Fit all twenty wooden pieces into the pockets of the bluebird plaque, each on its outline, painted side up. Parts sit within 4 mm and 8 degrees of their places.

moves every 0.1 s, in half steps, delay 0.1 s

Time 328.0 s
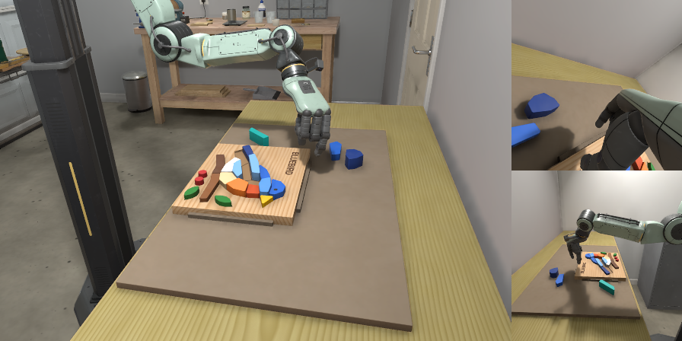C528 R532604480491599492547497412036t520518649i520594650m508553589r487549580e440549544

R530500509494466506500
R530500509494464506500
R528500510494464506500
R528500510494466506500
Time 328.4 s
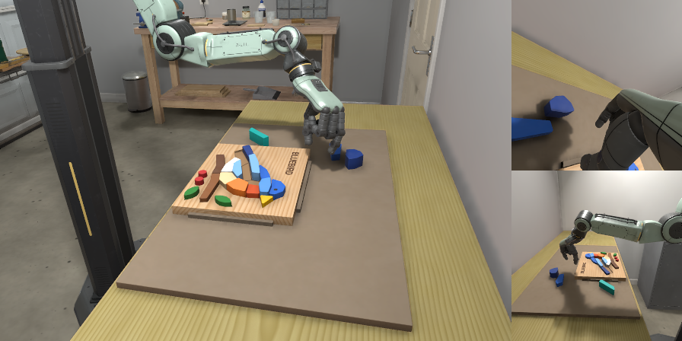C528 R538604482488598484570497429036t520518649i520594650m508553589r487549580e442548543

R528500510494466506500
R528500510491464505500
R528500508490464503500
R526500508492464502500
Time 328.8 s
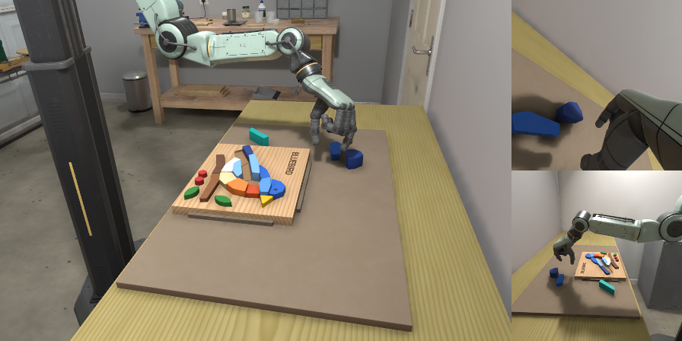C528 R545604483489596474587497450036t520518649i520594650m508553589r487549580e444547543

R526500508492466502500
R528500508490466503500
R528500510490464501500
R526502510490464501500
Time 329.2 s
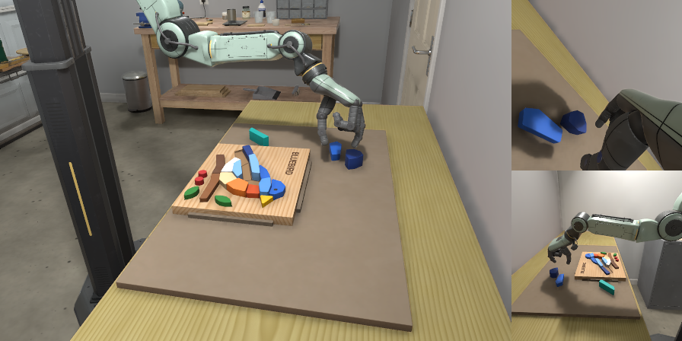C528 R551604485494593465597497476036t520518649i520594650m508553589r487549580e445546542

R524502509490466501500
R523498507492468501500
R518500505494476500500
R509500501497488499500
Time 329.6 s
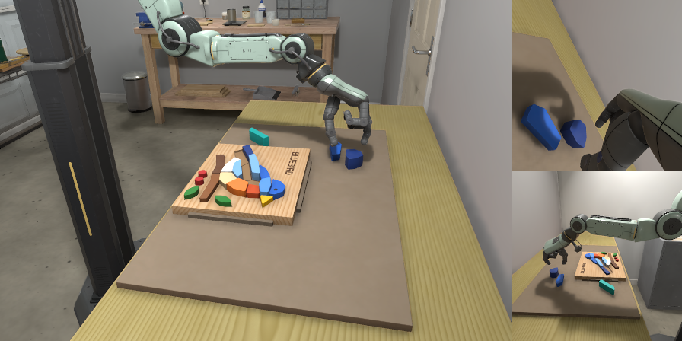C528 R557604487503591458600497501036t520518649i520594650m508553589r487549580e447545540

hold
hold
hold
R505502503497492499500
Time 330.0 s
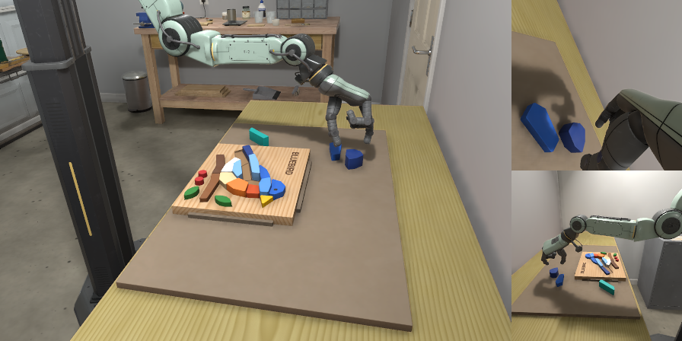C528 R558604487505590457600497504036t520518649i520594650m508553589r487549580e447545540

R511506503496484499500
R511510503496486499500
R507514502498492501500
R503516501500496500500
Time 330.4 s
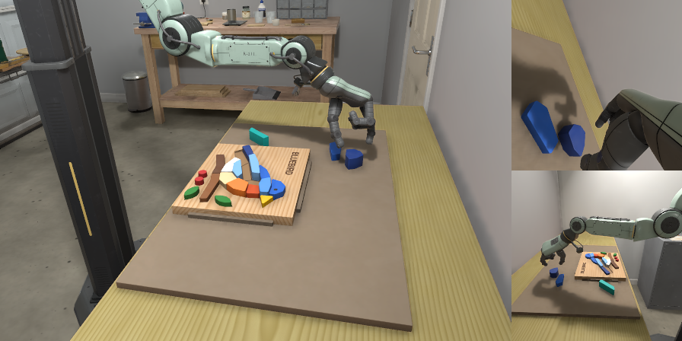C528 R560605487509589456599497513036t520518649i520594650m508553589r487549580e448545539

R501514502
R501508502500498500500
hold
hold
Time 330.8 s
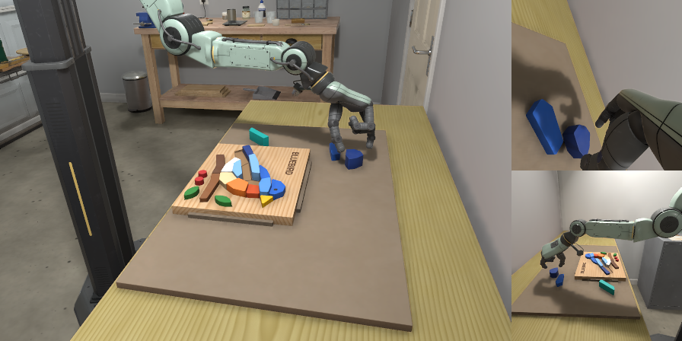C528 R560608487510589456599497515036t520518649i520594650m508553589r487549580e448544539

hold
R500508500
R500516500
R500520500
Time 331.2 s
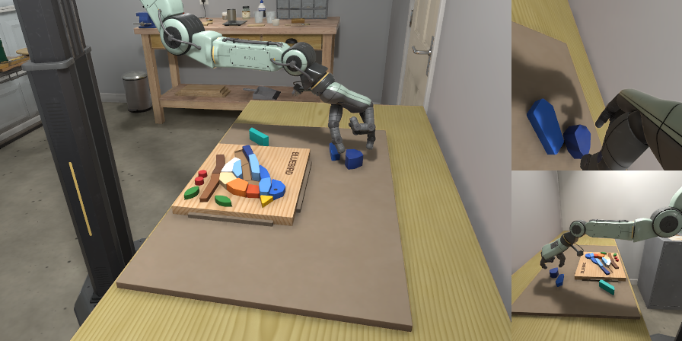C528 R560610487510589456599497515036t520518649i520594650m508553589r487549580e448544539

R500520500
R498516501
R500510500
hold
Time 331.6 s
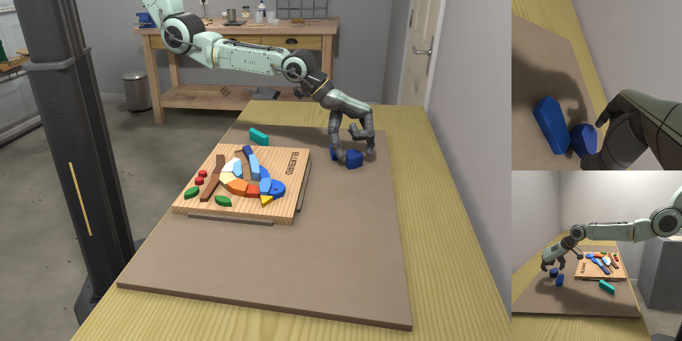C528 R560613487510589456599497515036t520518649i520594650m508553589r487549580e449544539

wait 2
Rt500504500i500496500
Rt500505500i500495500
Rt500505500i500495500
Rt500504500i500494500
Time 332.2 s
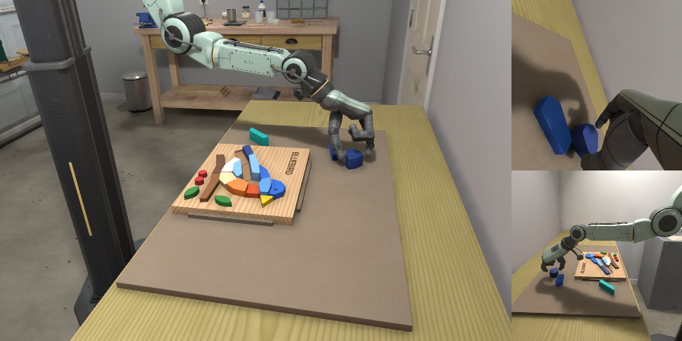C528 R560613487510589456599497515030t520522649i520590650m508553589r487549580e449544539

Rt500504500i500494500
Rt499504500i500494500
Rt499500500i500498500
Rt500504499i500495499m500500499r500500499
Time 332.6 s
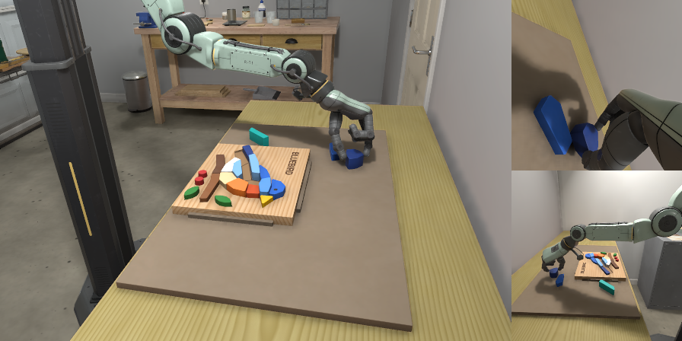C528 R560613487510589456599497515025t519524649i520586650m508553589r487549580e449544539

Rt501508498i501492498m500500496r500500496
Rt501511498i501490498
Rm500500496r500500496
Rt501511498i501490498m500500496r500500497
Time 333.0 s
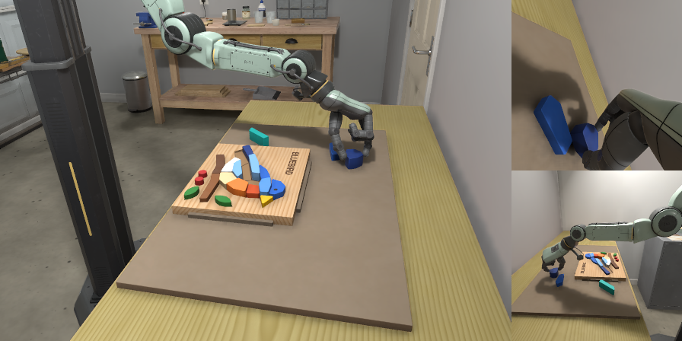C528 R560613487510589456599497515024t520525648i520584650m508553586r487549576e449544539

Rm500500496r500500497
R500500500m500500496r500500497
Rm500500496r500501497
R500496500
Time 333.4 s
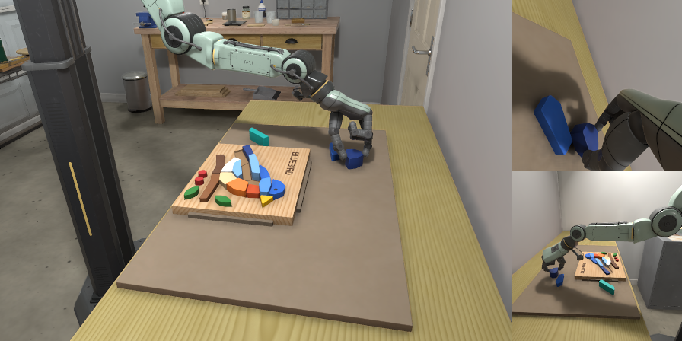C528 R560613487510589456599497515024t520525648i520585650m508553581r487549572e449544539

R500486500m500500497r500501497
R497474499m500501497r500501497
R493462498500498500500
R483456493500492500500
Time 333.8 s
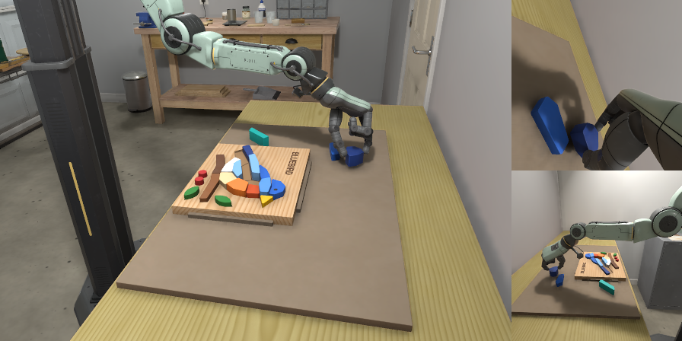C528 R560609487510589456599497515024t520525648i520585650m508553577r487550569e447545539

R468458487500486500500r500501499
R451470478500480500500
R436486470500474500500
R424498466500468500500
